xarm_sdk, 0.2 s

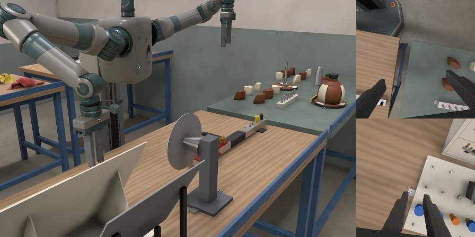R 227 -655 111, 0 0 -100, -16 -99 0, 32. L 447 376 370, 0 0 -100, 0 100 0, 128. Base. Camera 830 -1605 648, -30 89 -33, 95 31 -1
right.set_servo_cartesian([226.5, -655.3, 111.1, -179.8, 0.0, -9.4])
right.set_gripper_position(209)
left.set_servo_cartesian([446.8, 375.6, 370.4, 180.0, -0.1, -180.0])
left.set_gripper_position(850)
base.move(0.0, 0.0, 0.0)

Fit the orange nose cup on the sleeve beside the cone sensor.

right.set_servo_cartesian([174.9, -715.9, 108.7, -180.1, 0.0, -9.4])
left.set_servo_cartesian([446.4, 375.4, 370.4, 180.0, -0.1, -180.0])
base.move(0.0, -0.2, 0.0)
